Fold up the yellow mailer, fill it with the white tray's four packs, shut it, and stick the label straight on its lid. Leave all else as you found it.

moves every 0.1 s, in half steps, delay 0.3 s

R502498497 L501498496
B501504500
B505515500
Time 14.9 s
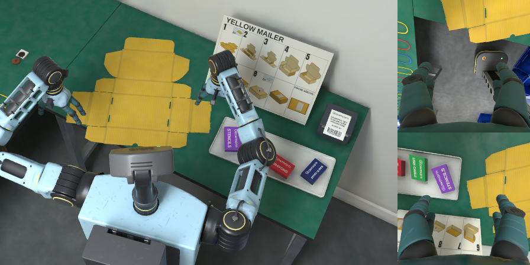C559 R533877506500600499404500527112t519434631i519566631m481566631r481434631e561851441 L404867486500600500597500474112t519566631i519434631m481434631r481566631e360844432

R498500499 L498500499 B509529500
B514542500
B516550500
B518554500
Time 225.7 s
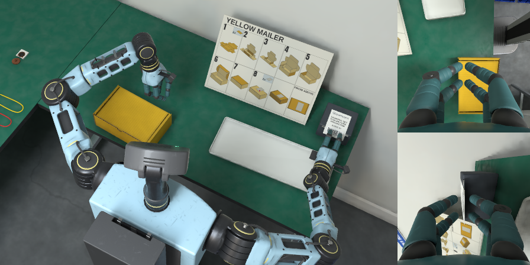C559 R640904490541509591496600492018t518483631i519517631m481517631r481483631e605869370 L484872510522597486448500415003t519509631i519491631m481491631r481509631e407842484

Rt500505500i500494500r500505500
Rt500505500i500494500m500496500r500505500
Rt500505500i500494500m500495500r500505500
Rt500505500r500505500
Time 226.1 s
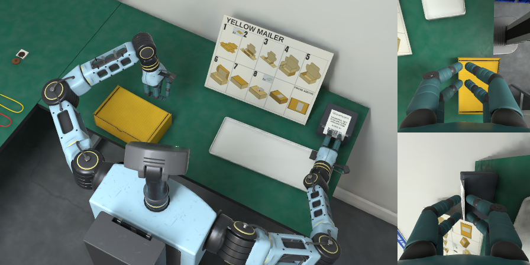C559 R640904490541509591496600492004t518490631i519510631m481512631r481489631e605869370 L484872510522597486448500415003t519509631i519491631m481491631r481509631e407842484

Rt500501500i500499500m500495500r500505500
Rt500503498i500494497m500497498r500504498
Rt500509495i500484492m500488494r500512494
Rt500515492i500477487m500481489r500520488
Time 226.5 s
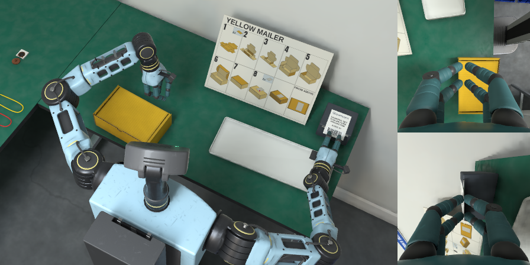C559 R640904490541509591496600492000t518493632i519507632m481508631r481493632e605869370 L484872510522597486448500415003t519509631i519491631m481491631r481509631e407842484

Rt500516491i500475485m500478487r500522486
Rm500479488
Rt500515492r500521487
hold
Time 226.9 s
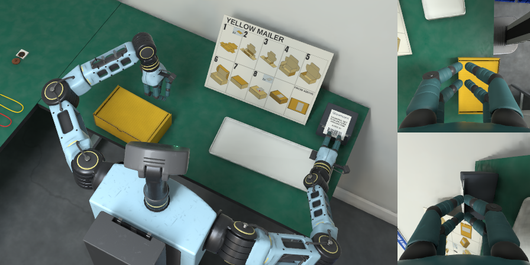C559 R640904490542509591496600492000t518495630i519505631m481506630r481495630e605869370 L484872510522597486448500415003t519509631i519491631m481491631r481509631e407842484

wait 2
R498496496
R496488492
R494474488
R492458484
R492440481
R492430484
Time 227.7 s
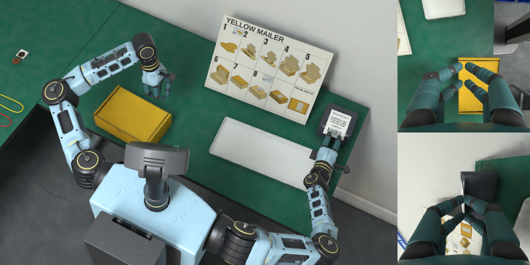C559 R640904490541509591496600492000t518495630i519505631m481506630r481495630e605868370 L484872511522597486448500414003t519509631i519491631m481491631r481509631e407842484

R492426481499498502500
R486428469497498500500
R477432451496498502500
R466444427493500502500
